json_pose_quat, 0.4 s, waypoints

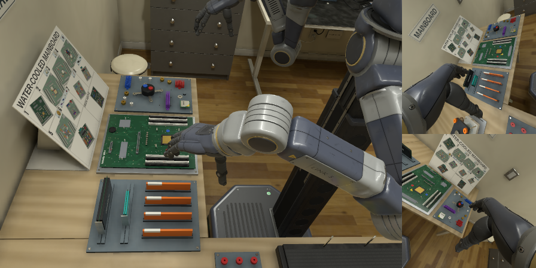R 326 -280 296, 0 0 -100, 100 0 0, 96, tips 15 -12 123, 21 106 124, 4 106 125, -13 107 122, -28 104 102. L 415 308 312, 0 0 -100, -71 70 0, 96, tips 15 12 123, 21 -106 124, 4 -106 125, -13 -107 122, -28 -104 102. Base. Camera 496 714 825, -12 -69 -72, -99 7 10
{"right": {"position": [0.326, -0.280, 0.296], "rotation": [0.002, -0.707, -0.707, 0.001], "gripper": 0.096, "thumb": [0.015, -0.012, 0.123], "index": [0.021, 0.106, 0.124], "middle": [0.004, 0.106, 0.125], "ring": [-0.013, 0.107, 0.122], "little": [-0.028, 0.104, 0.102]}, "left": {"position": [0.415, 0.308, 0.312], "rotation": [0.001, 0.384, -0.923, -0.001], "gripper": 0.096, "thumb": [0.015, 0.012, 0.123], "index": [0.021, -0.106, 0.124], "middle": [0.004, -0.106, 0.125], "ring": [-0.013, -0.107, 0.122], "little": [-0.028, -0.104, 0.102]}, "base": [0.000, 0.000, 0.000]}

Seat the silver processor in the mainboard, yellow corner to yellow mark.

{"right": {"position": [0.324, -0.280, 0.296], "rotation": [0.001, -0.707, -0.707, 0.000]}, "left": {"position": [0.413, 0.308, 0.312], "rotation": [0.001, 0.385, -0.923, 0.000]}, "base": [0.064, -0.027, -0.008]}
